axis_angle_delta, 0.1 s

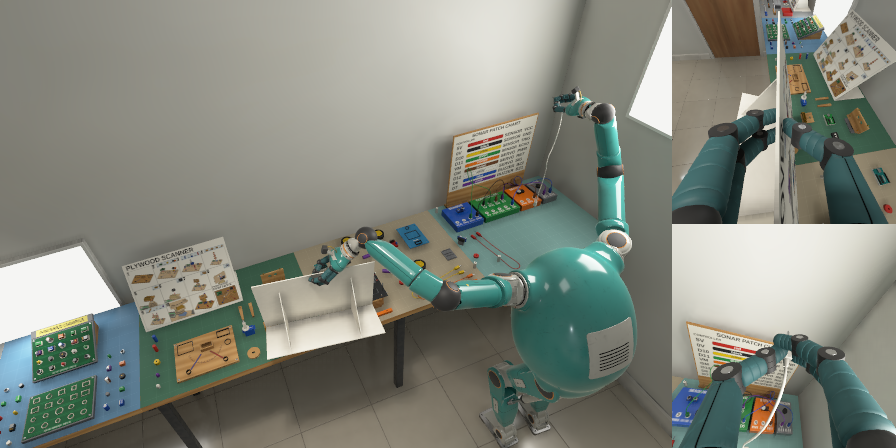R 566 -296 1462, 97 -7 -23, 2 -93 36, 0, tips 0 -5 142, 12 -3 143, -12 14 148. L 287 850 1216, 15 77 -62, 98 -18 2, 0, tips 0 5 145, 12 -11 145, -12 -6 145. Base. Camera -691 1020 2305, 73 -20 -66, -33 -94 -8

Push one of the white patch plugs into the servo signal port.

right position: 0.0 -0.1 0.0; thumb: 0.0 2.5 -1.7; index: 0.0 -1.7 -1.1; middle: 0.0 -2.9 -1.5
left position: 0.0 -0.1 0.1; thumb: 0.0 -2.6 -1.7; index: 0.0 2.1 -1.1; middle: 0.0 2.7 -1.7
base: 0.0 0.0 0.0
